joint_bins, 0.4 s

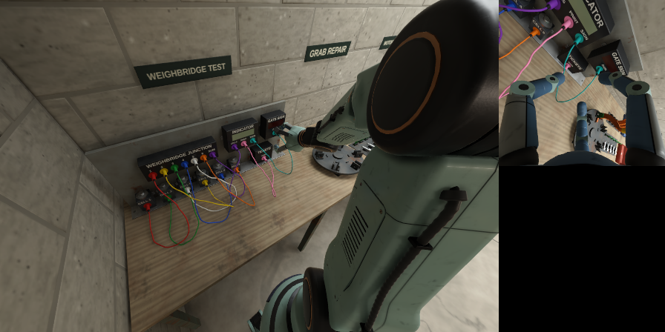R joints 41 3 129 -77 -27 119, 462 -258 1162, 80 -14 -58, 13 -90 41, 59, tips 0 -38 147, 32 19 147, -33 19 147. Torso joints 310. Base. Camera 40 167 1567, 62 -38 -69, -52 -85 0

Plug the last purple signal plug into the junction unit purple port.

129 129 127 127 128 129 107 128 128 128 128 128 128 128 128 128 128 128 128 128
